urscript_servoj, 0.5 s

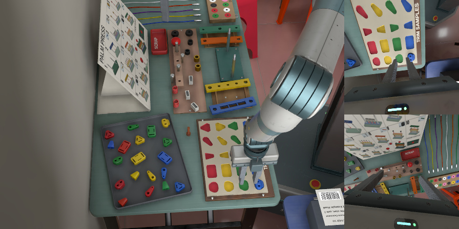R joints 90 4 -100 83 -89 80 -101, 597 85 976, 0 0 -100, 0 -100 0, 128. L joints -29 103 -46 123 33 -25 1, 189 563 773, 0 0 -100, -92 -39 0, 31. Torso joints 784. Camera 170 1288 2029, 21 -57 -80, -95 -32 -2
servoj([1.5718, 0.0695, -1.7418, 1.4558, -1.5508, 1.4007, -1.7563]) # right
rq_move(0) # right
servoj([-0.5093, 1.7939, -0.8097, 2.1404, 0.5842, -0.4381, 0.0170]) # left
rq_move(192) # left
set_torso([0.784])

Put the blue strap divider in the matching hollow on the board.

servoj([1.5690, 0.0693, -1.7433, 1.4542, -1.5528, 1.3985, -1.7573]) # right
servoj([-0.4026, 1.7576, -0.8275, 2.1002, 0.7813, -0.4749, -0.1840]) # left
rq_move(180) # left
set_torso([0.786])
